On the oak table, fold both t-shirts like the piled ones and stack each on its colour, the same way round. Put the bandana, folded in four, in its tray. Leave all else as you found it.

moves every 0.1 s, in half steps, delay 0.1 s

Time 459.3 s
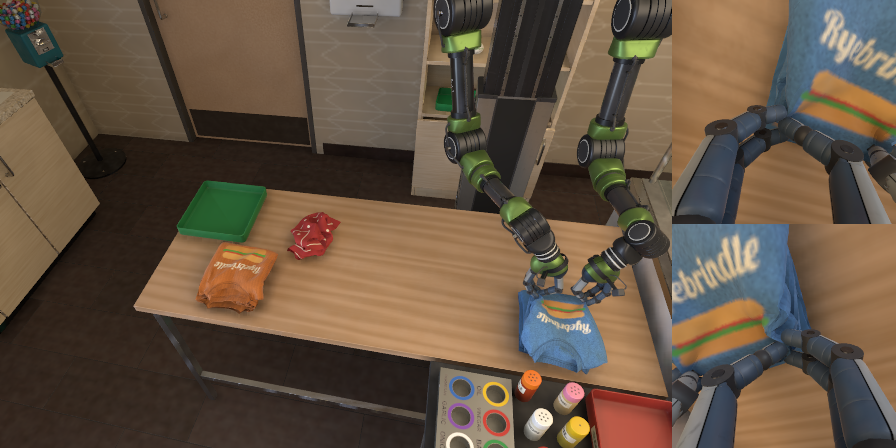C547 R627774430502600491413506548000t500495641i512506643m488506644e585714526 L656774424495600493400495494000t500503641i512494644m488500642e683717515

R501508512504500500500 L501508512504500500500
hold
hold
hold
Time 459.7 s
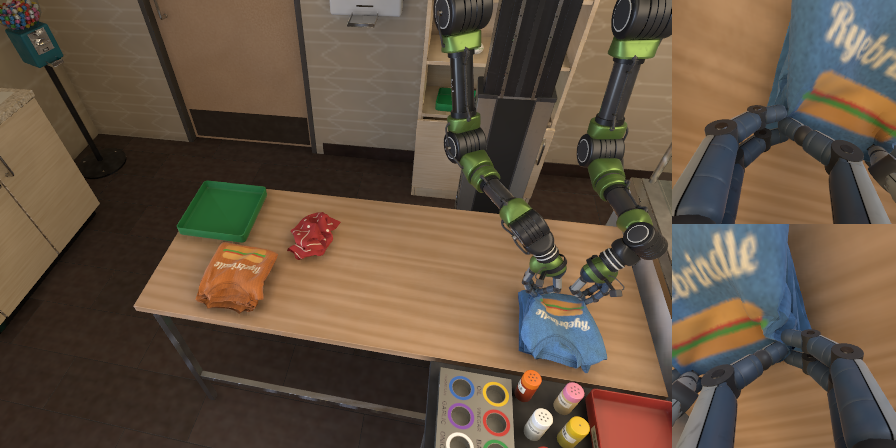C547 R627775432502600494413505548000t500495641i512506643m488506644e585714527 L657775425495600495400495494000t500503641i512494644m488500642e683717516

hold
R501504508502500500500 L501504508502500500500
R503512514504500500500 L503512514504500500500
R504516520506500497500 L504516520506500497500
R504518520506500497500 L504518520
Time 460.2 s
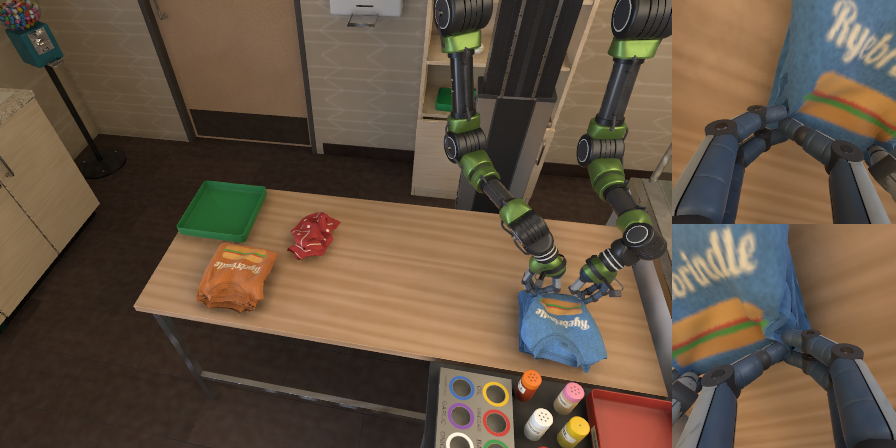C547 R628777433502600496413504548000t500495641i512506643m488506644e585714527 L657777427496600497400495494000t500503641i512494644m488500642e683717516

R504516518 L502516518504500498500
R501514516504500500500 L501514516504500500500
R501512516504500500500 L501512514504500500500
R501510514 L501510514504500500500
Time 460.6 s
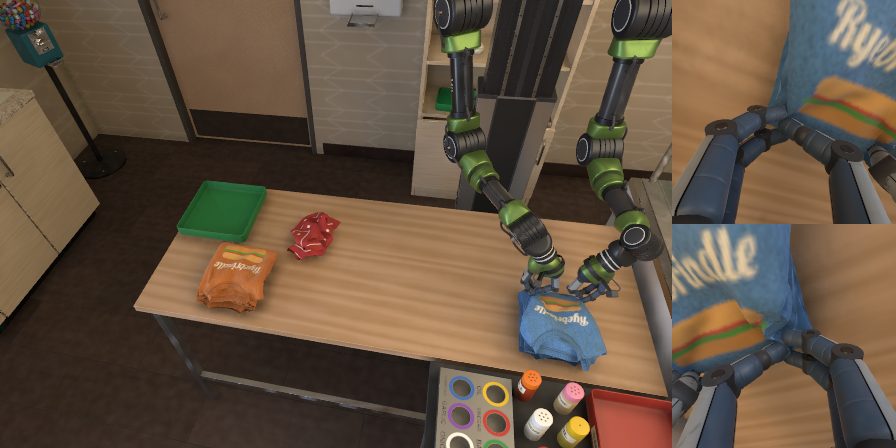C547 R628779436503600498413504549000t500495641i512506643m488506644e585714528 L657779429496600499400496494000t500503641i512494644m488500642e683717517

R501508510 L501508510
hold
hold
L500498502
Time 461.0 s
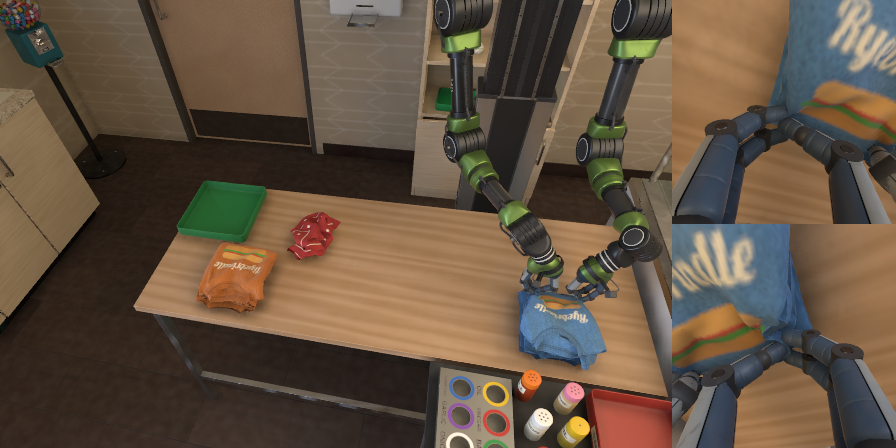C547 R628780437503600499413503549000t500495641i512506643m488506644e585714528 L658781430496600501400497494000t500503641i512494644m488500642e683718517

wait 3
R501500506 L500498504
R501500508 L501500508
R501500512 L501500512
R501500512 L501500512
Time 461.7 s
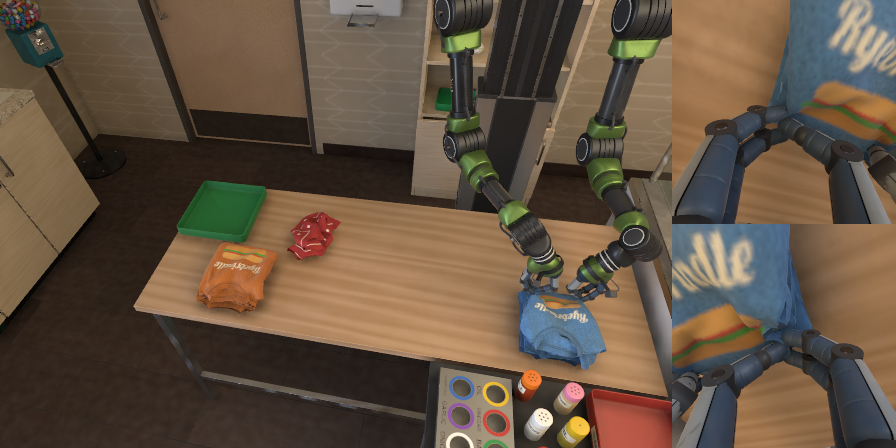C547 R629781438503600499413503549000t500495641i512506643m488506644e585714529 L658781431496600501400497494000t500503641i512494644m488500642e683718518

R501500512 L501500512
R501500512 L501500512
R501500512 L501500512
R501500512 L501500512
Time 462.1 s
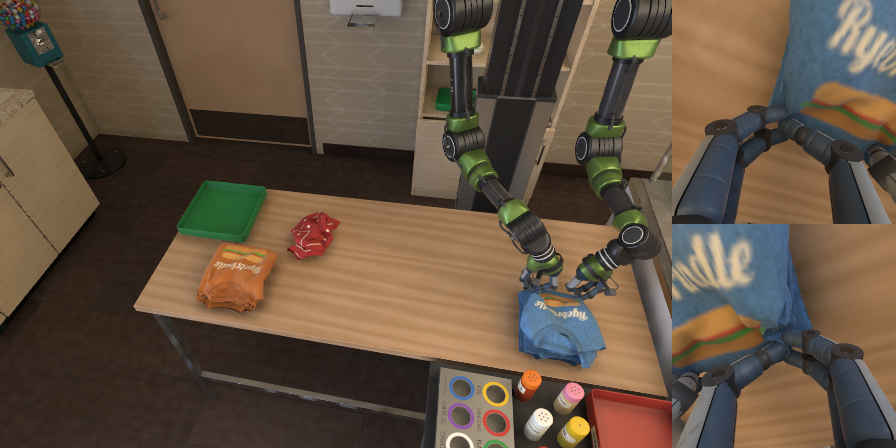C547 R629781439503600499413503549000t500495641i512506643m488506644e585715530 L658781432496600501400497494000t500503641i512494644m488500642e683718519

L501500510
R501500506
hold
hold
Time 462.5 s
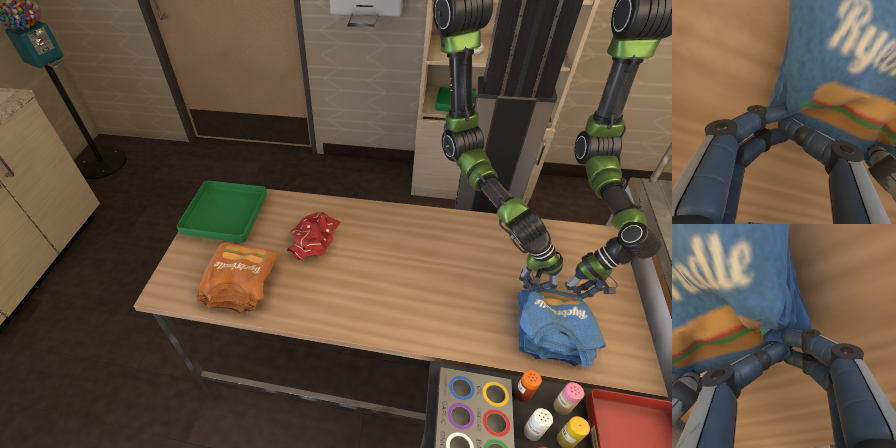C547 R629781440503600499413503549000t500495641i512506643m488506644e584715531 L658781434496600501400497494000t500503641i512494644m488500642e683718520

R498500504t500518490i500485493m500485493 L502500502
R496500504502500502500t500516492i500486494m500487494 L502500502500502498500t500487493i500513494m500507497
Rt500511495i500491496m500491496 L504500502t500501501i500502500m500496502
R494500505t500498501i500502500m500502500 L504498502500500496500t500512504i500493502m500487504
R494500505500500502500t500489504i500509502m500509502 L504498502t500515505i500490502m500486504
R494500505500500504500t500487504i500510502m500510502 L504498504498500496500t500512504m500490503
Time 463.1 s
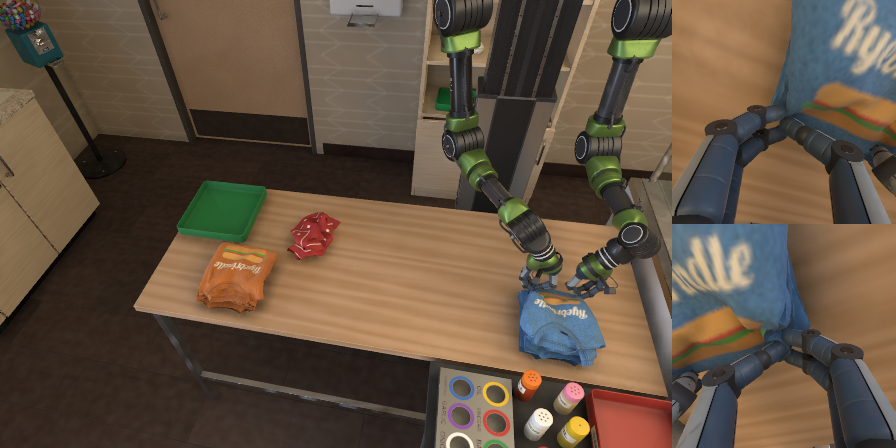C547 R629781440502600500413502549000t500494641i512507644m488507644e585715531 L659781433497600501400497495000t500506642i512492645m488495644e683718520

R494498505t500486503i500511502m500510502 L504500504t500507502i500493501m500492501
R494498505t500490502 L506500503t500503500i500496500
R492498505t500492502m500504501 L506498501500500498500t500503500i500497500m500496500
R492500505500500502500t500494501m500503501 L506498501i500497500m500497500
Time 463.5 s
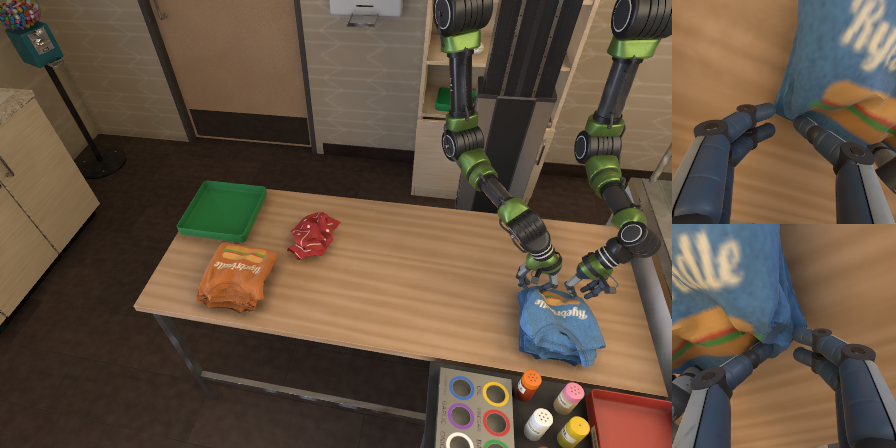C547 R628781441501600500413501549021t500479646i512518646m488517646e584715531 L660781434499600500400499495018t500519646i512483647m488483647e683718521

R492498505i500501500m500502500 L506498501t500502500i500498500
R494498505 L506498501m500498500
R492498505500498500500t500499499i500501500 L506498501
R492498505t500500499i500501500m500501500 L508498501500502498500t500501500i500499500
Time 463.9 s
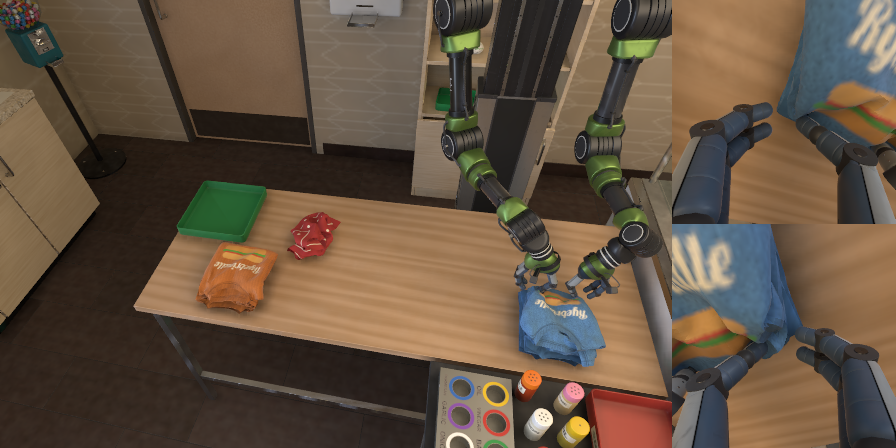C547 R627781441500600500413500549028t500474646i512520646m488520647e584715531 L661781434500600500400500495023t500521646i512480647m488481647e683718521

R490496505500496500500t500501499 L508496501m500499500
R491494507500496500500t500502500 L508494501500504500500
R493494507500496500500t500503500 L508492503500504500500
R493492507500496500500t500503500 L508490503500506500500
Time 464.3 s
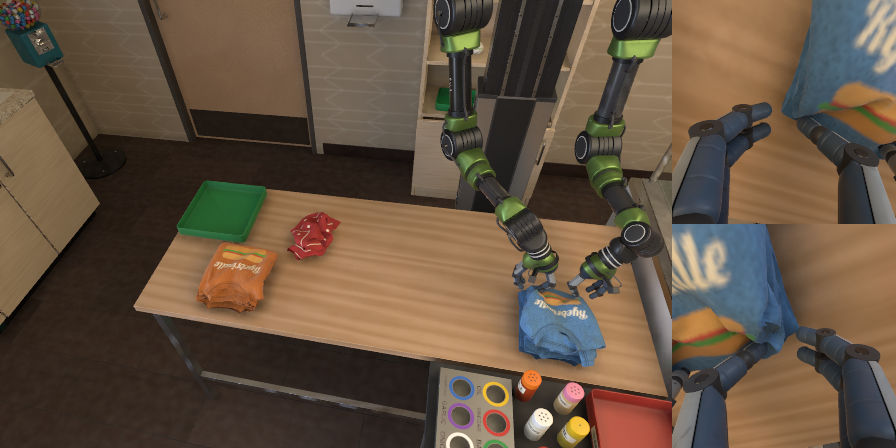C547 R625781442500600500412500547028t500475646i512520646m488520647e583715532 L662781434500600500400500496025t500522646i512479647m488479647e683718520

R495488507498496500500 L506486503
R495482508498496500500 L507482505498504500500
R497474508496496500500 L505474506496504500500
R497468510496496500500 L505468508494504501500
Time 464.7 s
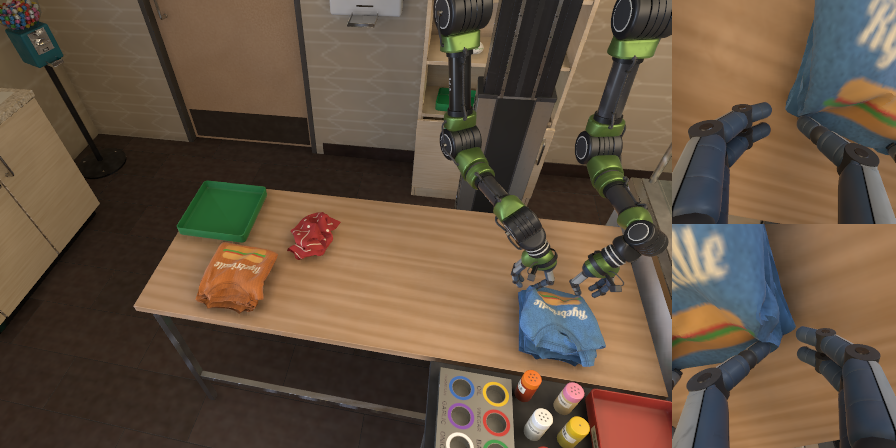C547 R625779442500600499411500545026t500477645i512520646m488520647e583716533 L664779434500600500400500498025t500522646i512479647m488479647e683718521

R499460510494496503500 L505460508494504501500
R499456508494496503500 L505458508494502501500
R499454508492496503500 L503456508492502503500
R497456506492498503500 L503456508492502503500
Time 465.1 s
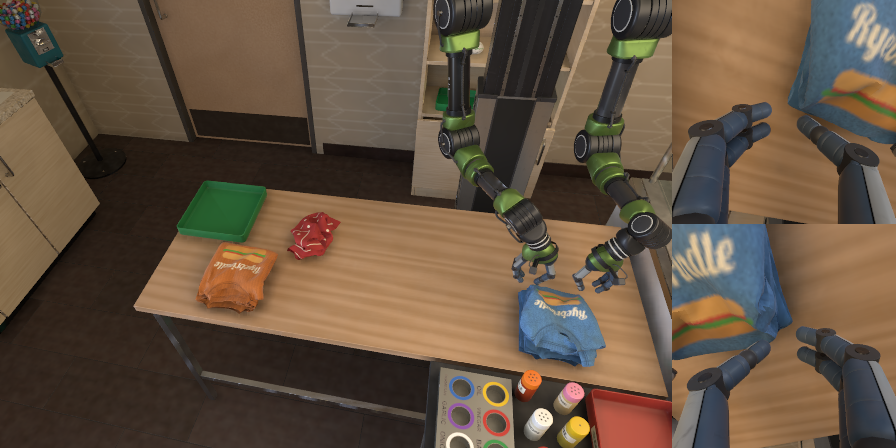C547 R624773444499600496410501543026t500478645i512520646m488520647e582716536 L664773435499600496400499500025t500522646i512479647m488479647e684718524

R497458506490498503500 L500456504490504503500
R494458505490498503500 L500458504490504501500
R494460503488498503500 L498460502490502501500
R492460501488498503500 L498460502488502501500
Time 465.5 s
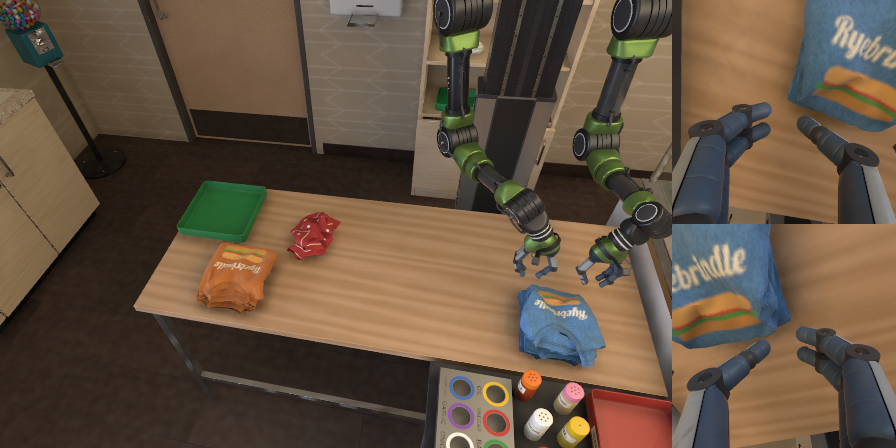C547 R624766444498600491409502542026t500478645i512520646m488520647e582717539 L665766435498600491400498502025t500522646i512479647m488479647e684718526

R492460501488498503500 L498460498486502503500
R492460499486498503500 L500460498484502503500
R492460499484498503500 L498460496484502503500
R492460497482498504500 L498460496482502504500
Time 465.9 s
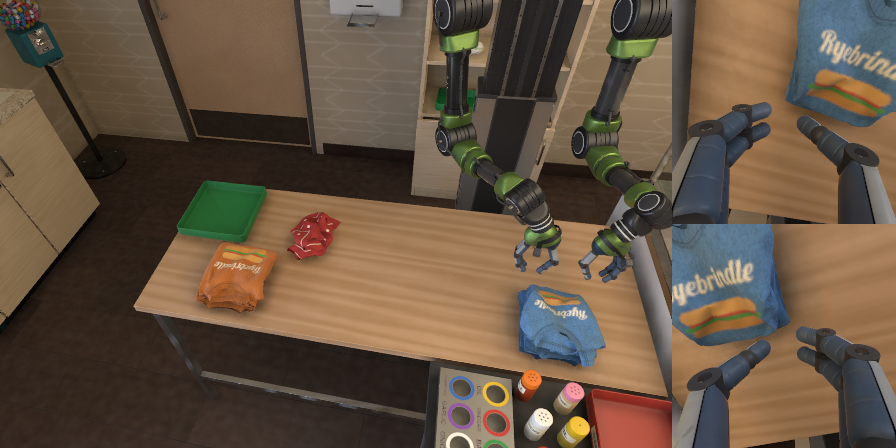C547 R623760444496599484409503541026t500478645i512520646m488520647e581717541 L665760434496599484400497503025t500522646i512479647m488479647e684719529

R492460497482498504500 L497460494482502504500
R490460495480498506500 L497458494480502504500
R490458495480498506500 L495458492480502504500
R490460495480498506500 L495462492480502504500
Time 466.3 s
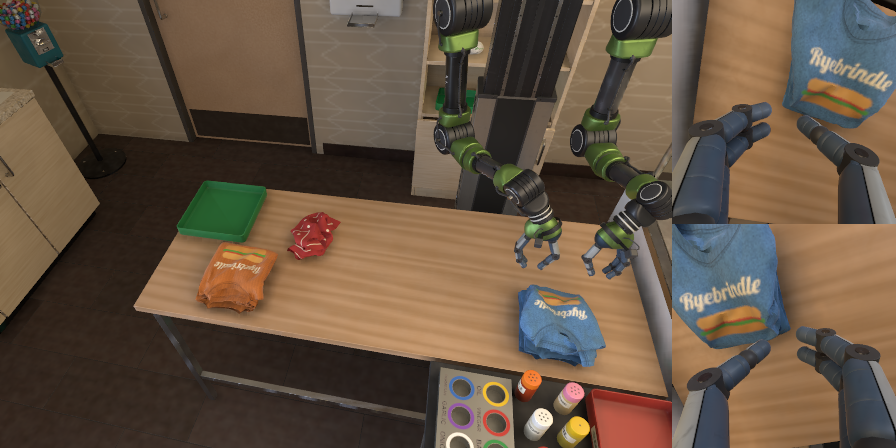C547 R621754442494596474408505539026t500478645i512520646m488520647e580718544 L664754433494596474400495505025t500522646i512479647m488479647e684719531

R492472497484498503500 L497472494484502503500
R496484498
hold
L498496502
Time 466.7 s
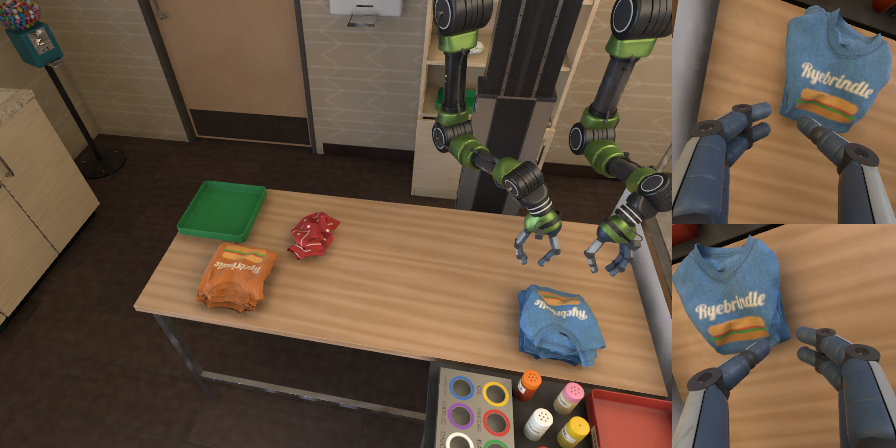C547 R620750441492594467408506538026t500478645i512520646m488520647e580718546 L664750432492594467400494506025t500522646i512479647m488479647e684719533

hold
hold
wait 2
R497500486502500500500 L497502486502500500500
R493504470504500500500 L493504470504500500500
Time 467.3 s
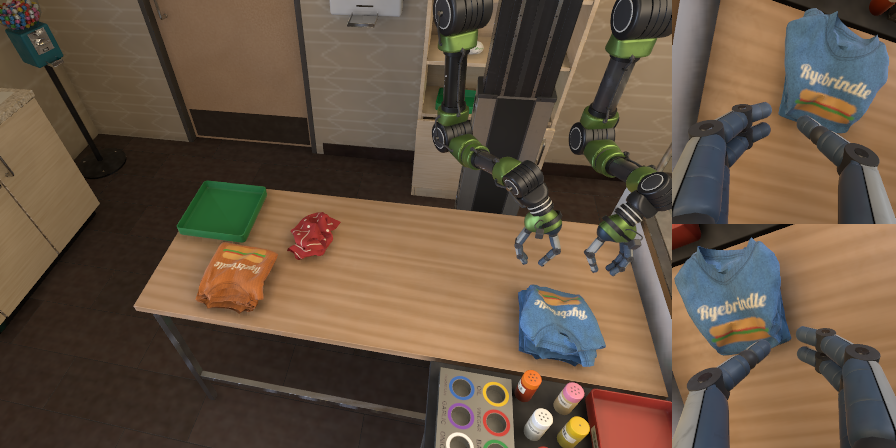C547 R620750441492594467408506538026t500478645i512520646m488520647e580718546 L664749432492594467400494506025t500522646i512479647m488479647e684719533

R492506457 L490506457
R492508453506500499500 L488508453506500497500
R492508451506500497500 L488508453506500497500
R492508455506500497500 L488508455506500497500
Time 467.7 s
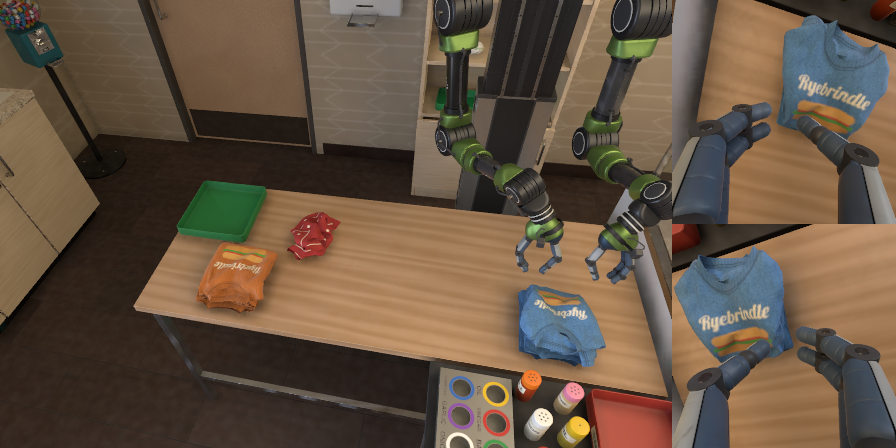C547 R619751435493595469408505538026t500478645i512520646m488520647e581717540 L662751425493595469400494506025t500522646i512479647m488479647e684719527

R492508457506500497500 L490508457506500499500
R490508457506500499500 L490508457506500499500
R492510457508500499500 L490508457506500499500
R492510457508500497500 L488510459508500497500
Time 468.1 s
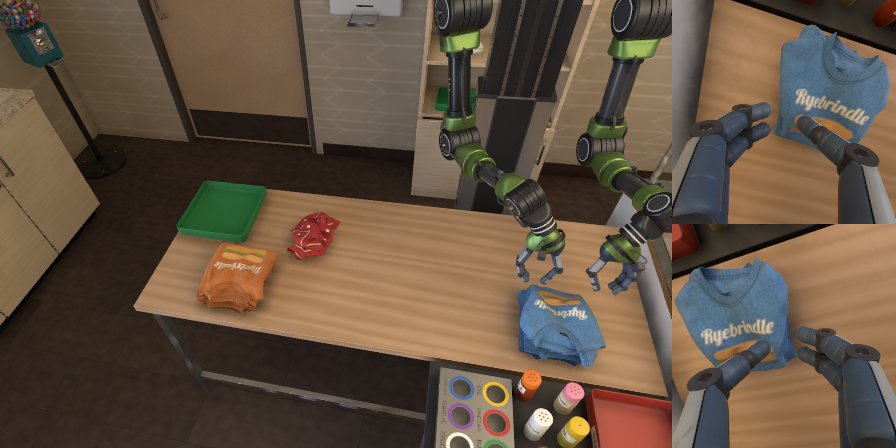C547 R618752427494596473408505538026t500478645i512520646m488520647e582716533 L661752418493596473400495506025t500522646i512479647m488479647e684718518

R492510459508500497500 L489510461508500497500
R492510461506500497500 L489510461508500497500
R495510462506500497500 L491510463508500497500
R495510464508500499500 L491510465
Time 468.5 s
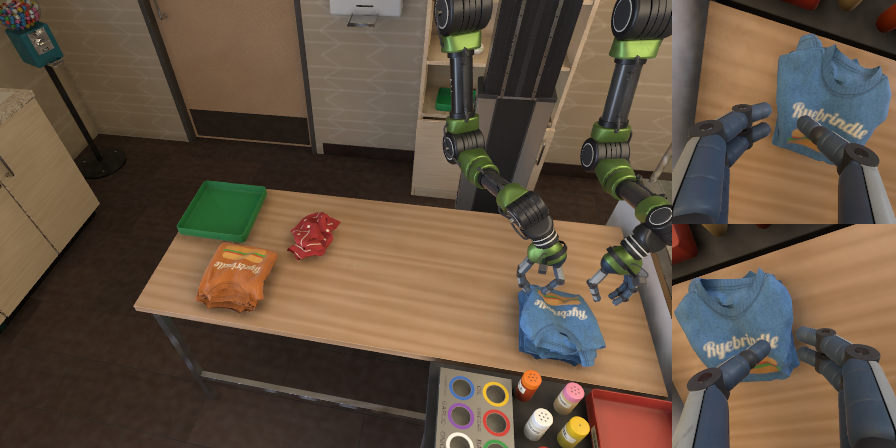C547 R617754420495597477408504538026t500478645i512520646m488520647e584713525 L659754411495597477400496506025t500522646i512479647m488479647e683716509

R495512464508500499500 L491510467508500499500
R495512466508500497500 L491510467508500499500
R497512466508500497500 L491512467508500497500
R495512466510500497500 L491514467508500497500
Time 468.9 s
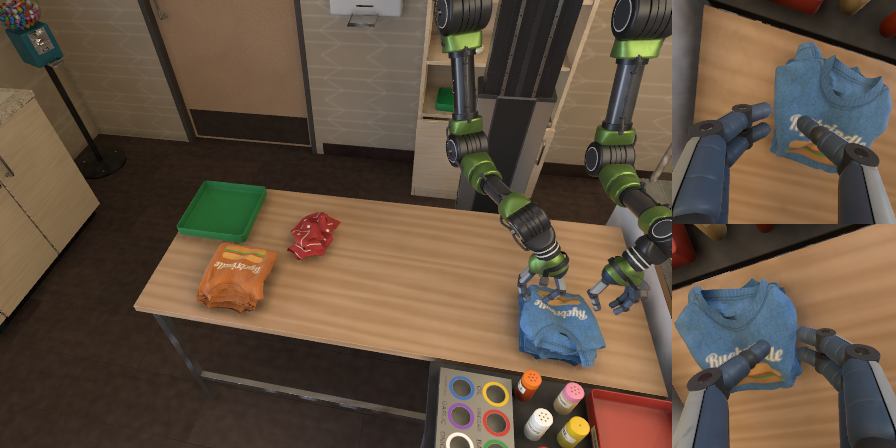C547 R616757415496598481408503539026t500478645i512520646m488520647e584710517 L658756405495598481400496506025t500522646i512479647m488479647e682714502

R495514468510500497500 L489514469508500497500
R495514468510500497500 L489514471510500497500
R495516470510500497500 L489514471510500497500
R495516470510500497500t500501500m500499500 L489514471510500497500
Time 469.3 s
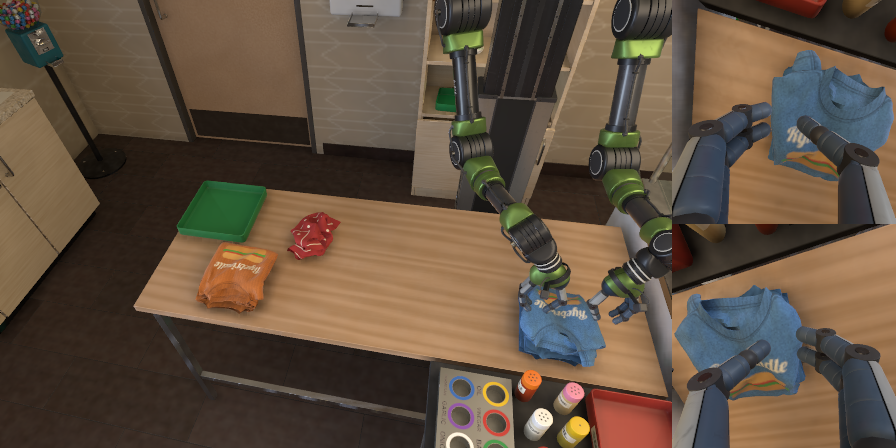C547 R616759409497599487408502539026t500478645i512520646m488520647e585706510 L656759400497599486400498506025t500522646i512479647m488479647e681711494

R498516472510500497500m500500499 L490516473510500499500
R498516472510500497500m500501500 L490516475510500499500
R498516472510500499500m500501500 L490516475512500497500
R498516474510500497500t500501500 L490516477512500497500t500499500i500501500m500501500
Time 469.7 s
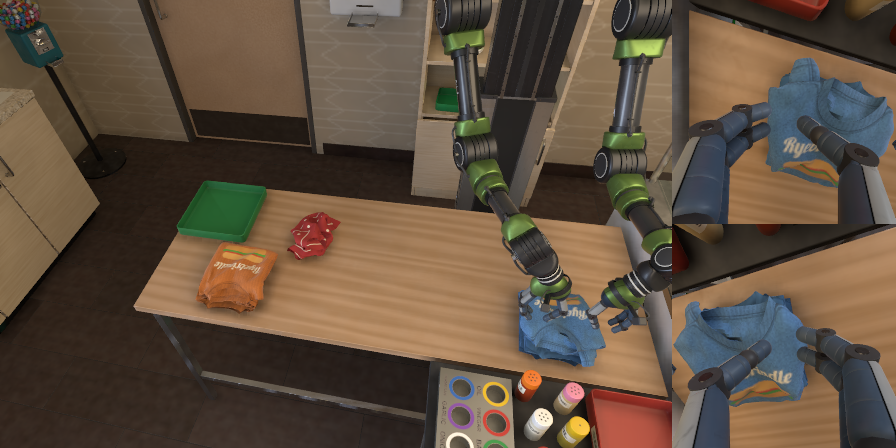C547 R615762404498600493408501539025t500478645i512520646m488520646e585701502 L655762396498600492400498505025t500522646i512479647m488479647e680707487

R498516476512500497500m500499500 L490518477512500497500
R498516478512500497500 L490516481510500497500
R497510486 L493510487
L495504494
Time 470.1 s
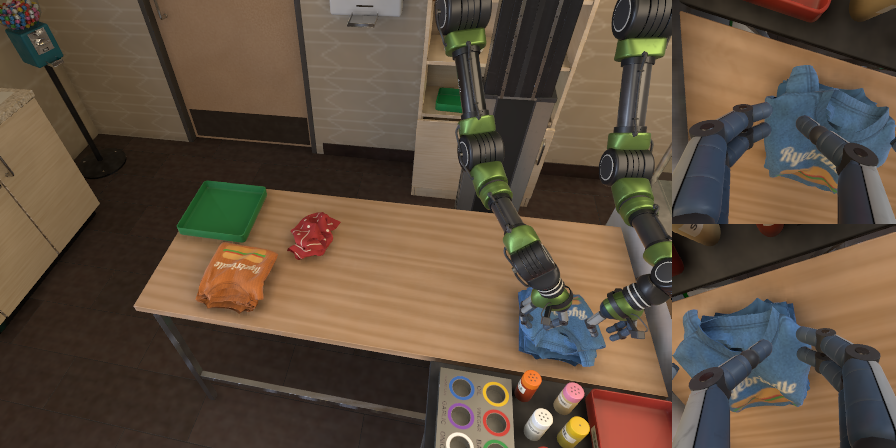C547 R615765400500600499408500539024t500479645i512520646m488520646e586694493 L653765392500600499400500505024t500521646i512480647m488480647e679702479

R498500500 L498500500502500500500
L498498502
hold
hold
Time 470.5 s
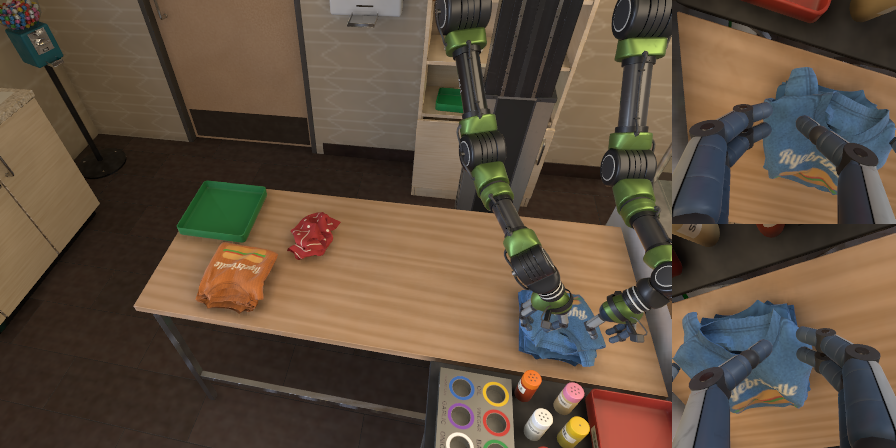C547 R615766400500600500408500539024t500479645i512520646m488520646e586692491 L653766391500600500400500505024t500521646i512480647m488480647e679700476

R503500506 L498500504
R505502508 L497502508
R507504509 L497504510
R507504509 L495504512
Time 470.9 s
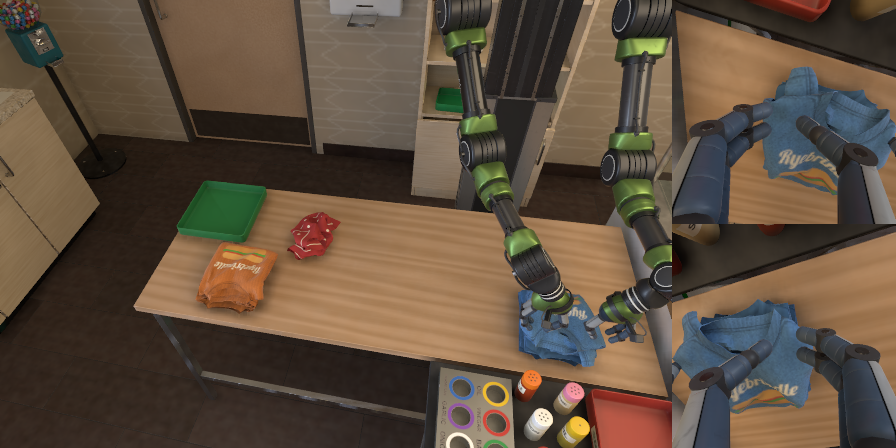C547 R616766400500600500408500539024t500479645i512520646m488520646e586692491 L653766392500600500400500505024t500521646i512480647m488480647e679701477

R507506509 L497504512
R507506509500500502500 L495504512500500498500
R507506509 L497506510
R505504510 L495506510
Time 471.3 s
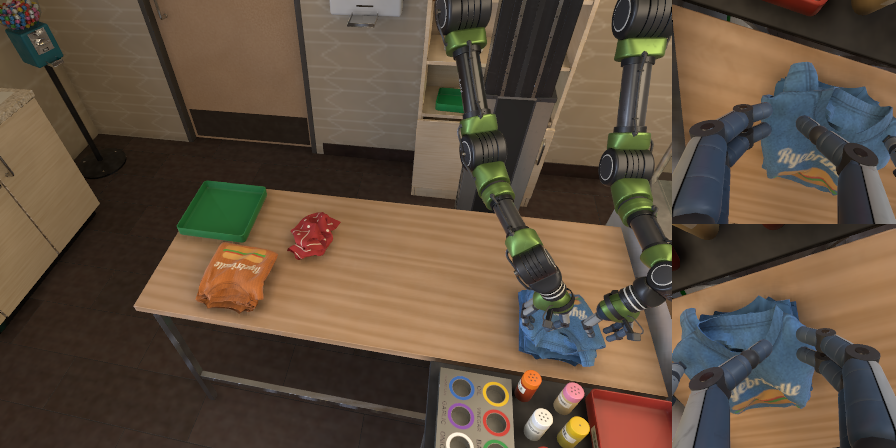C547 R617767401499600500408499539024t500479645i512520646m488520646e587693492 L652767393501600500400500505024t500521646i512480647m488480647e678702478

R503502508
hold
hold
hold
R500500504
